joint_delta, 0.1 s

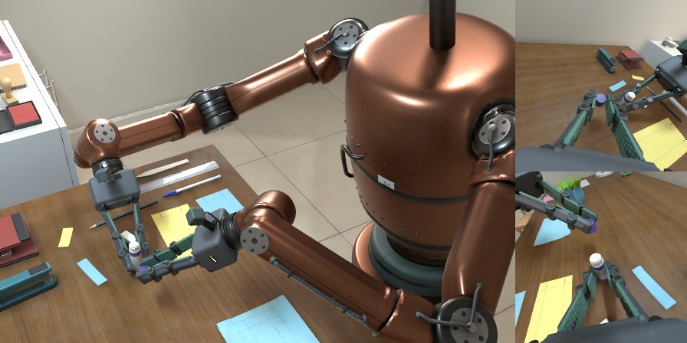R joints 66 35 -24 55 -84 80 -71, 770 -60 35, 5 79 -61, 100 -7 0, 20. L joints 63 46 -32 101 -132 59 23, 770 37 94, 71 -46 -54, -54 -84 1, 20. Torso joints 199. Camera 975 827 922, -38 -70 -61, -87 48 0

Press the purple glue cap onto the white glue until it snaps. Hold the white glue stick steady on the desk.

R500500500500500500500481 L506471496493520428444480
